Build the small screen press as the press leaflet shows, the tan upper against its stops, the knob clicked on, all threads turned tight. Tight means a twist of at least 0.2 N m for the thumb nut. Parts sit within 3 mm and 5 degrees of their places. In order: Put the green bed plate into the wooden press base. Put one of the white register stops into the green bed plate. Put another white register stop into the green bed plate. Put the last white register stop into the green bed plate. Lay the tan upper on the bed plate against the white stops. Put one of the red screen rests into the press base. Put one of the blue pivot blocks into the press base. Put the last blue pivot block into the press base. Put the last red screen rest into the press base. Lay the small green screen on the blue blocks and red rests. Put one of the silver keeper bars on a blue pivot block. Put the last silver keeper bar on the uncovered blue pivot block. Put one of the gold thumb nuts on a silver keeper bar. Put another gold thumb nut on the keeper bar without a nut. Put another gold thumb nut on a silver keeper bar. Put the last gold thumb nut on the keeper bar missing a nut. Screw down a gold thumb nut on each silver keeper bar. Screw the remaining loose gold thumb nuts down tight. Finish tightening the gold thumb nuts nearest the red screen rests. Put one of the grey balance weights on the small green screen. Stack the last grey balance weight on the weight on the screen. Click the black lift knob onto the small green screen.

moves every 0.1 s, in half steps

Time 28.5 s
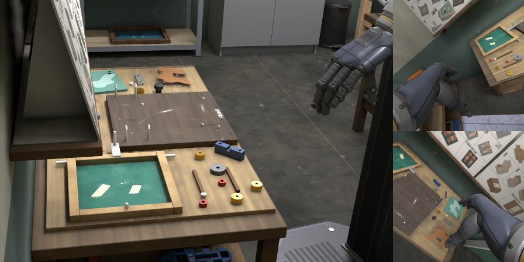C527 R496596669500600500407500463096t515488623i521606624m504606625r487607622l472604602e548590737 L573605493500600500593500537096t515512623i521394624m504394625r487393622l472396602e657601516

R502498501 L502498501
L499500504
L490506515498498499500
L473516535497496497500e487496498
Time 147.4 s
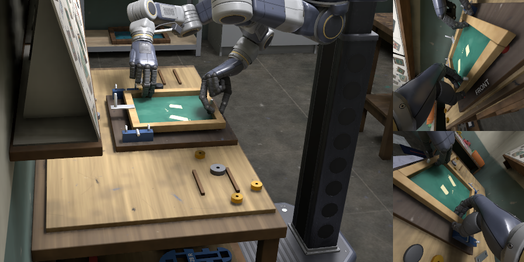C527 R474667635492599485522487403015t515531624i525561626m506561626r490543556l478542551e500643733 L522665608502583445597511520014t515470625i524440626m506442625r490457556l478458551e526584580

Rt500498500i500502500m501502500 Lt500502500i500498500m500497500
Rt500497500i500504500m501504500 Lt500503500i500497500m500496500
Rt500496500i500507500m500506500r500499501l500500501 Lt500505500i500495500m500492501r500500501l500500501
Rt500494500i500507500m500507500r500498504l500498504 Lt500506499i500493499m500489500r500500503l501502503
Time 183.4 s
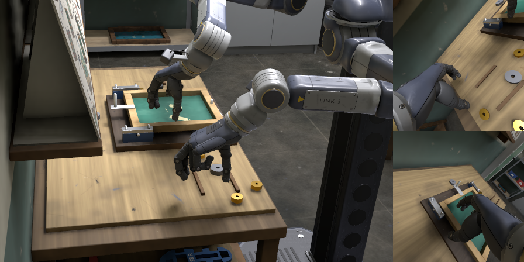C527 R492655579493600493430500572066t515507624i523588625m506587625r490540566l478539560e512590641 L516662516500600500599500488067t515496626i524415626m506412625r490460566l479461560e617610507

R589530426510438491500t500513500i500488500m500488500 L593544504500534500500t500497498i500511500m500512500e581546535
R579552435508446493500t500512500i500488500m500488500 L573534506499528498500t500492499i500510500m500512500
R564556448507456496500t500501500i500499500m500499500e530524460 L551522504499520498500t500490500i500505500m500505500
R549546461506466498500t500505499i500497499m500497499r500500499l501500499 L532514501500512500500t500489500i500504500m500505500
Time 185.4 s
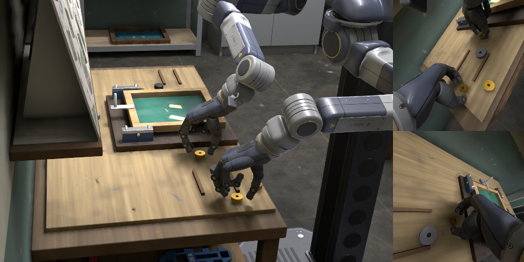C527 R512672564500600500405500532037t515521624i523572625m506573626r490540566l479539560e521598628 L531672518500600500595500469037t515479624i524427625m506427625r490460566l478461560e632620515

R502518506 L502518506500502500500
R501510504
L501502502500500500500
hold
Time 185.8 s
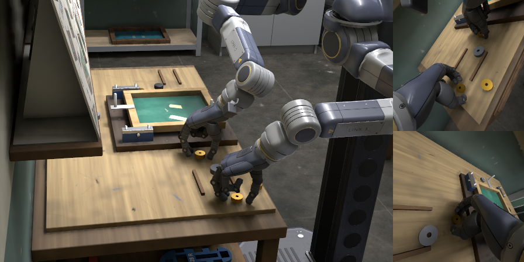C527 R512675564500600500405499532037t515521624i523572625m506573626r490540566l479539560e521600628 L531675518501600500595499468037t515479624i524427625m506427625r490460566l478461560e632622516

hold
Rt500504500i500496500m500495500 Lt500496500i500504500m500504500
Rt500505500i500495500 Li500505500m500505500
Ri500495500m500494500 Lt500496500i500505500m500505500
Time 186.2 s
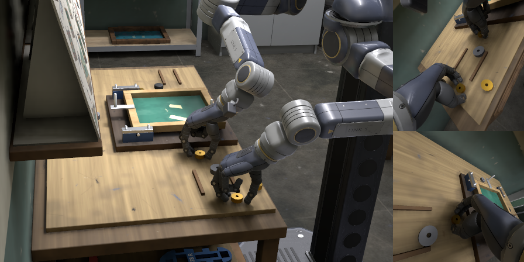C527 R511675564500600500405499532029t515525624i523568625m506569626r490540566l479539560e521600628 L531675518501600500595499468030t515476624i524431625m506431625r490460566l478461560e632622516

R502498501t500504500i500495500m500494500 Lt500496500i500505500m500505500
Ri500495500m500494500 Li500505500m500505500
Rt500504500i500495500m500494500 Lt500497500i500505500m500505500
Rt500504500i500495500m500494500 Lt500496500i500505500m500505500
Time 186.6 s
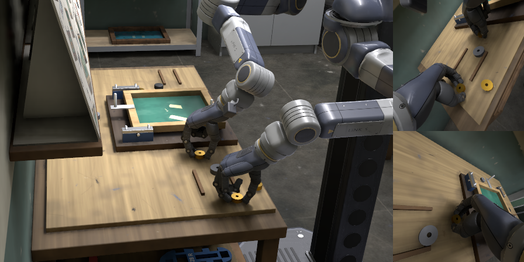C527 R512674564500600500405499532021t515527624i523563626m506562626r490540566l479539560e521600628 L531675518501600500595500468021t515473624i524436626m506437625r490460566l478461560e632622516

Rt500501500i500499500m500499499 Li500505500m500505500
Rt500505499i500498499m500497498r500500499l500500499 L502498501t500499500i500501500m500501500
Rt501510497i499497498m500496497r500500497l500500497 Lt500495499i499503499m500502499r500500499l501499499
Rt501512497i499495498m500494498l501500497 Lt501490497i499504498m500504497r500500497l501500497
